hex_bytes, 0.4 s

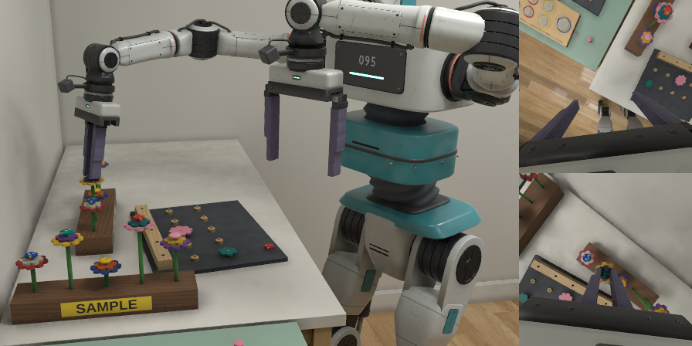R -379 440 1380, -12 99 -11, -65 0 76, 21. L 80 321 1085, 0 100 0, -75 0 66, 128. Camera 602, 0 30 95, 100 -1 0

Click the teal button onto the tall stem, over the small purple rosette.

80780379A800800800E69800801800800800800000
